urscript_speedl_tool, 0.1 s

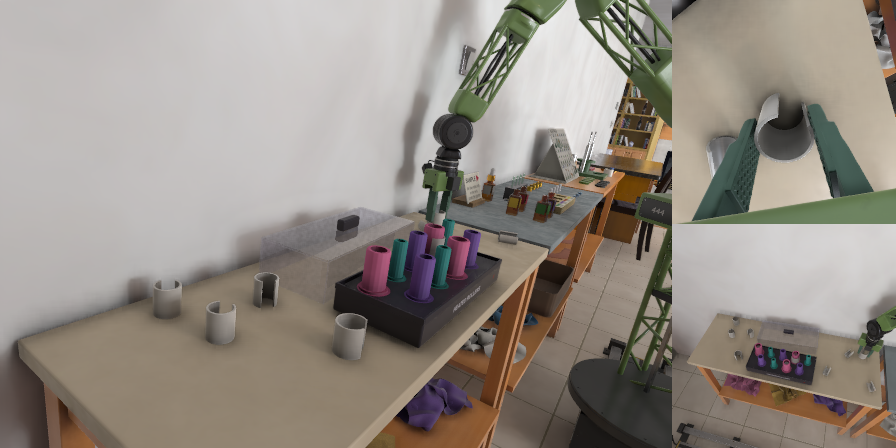R 315 311 1177, 0 100 0, 78 0 62, 44. Base. Camera 332, 3 29 96, 99 -11 0

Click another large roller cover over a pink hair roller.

speedl(in_tool([0.000, 0.000, -0.039, 0.00, 0.00, 0.00]), a=5)
rq_move(172)
set_base([0.000, 0.000, 0.00])
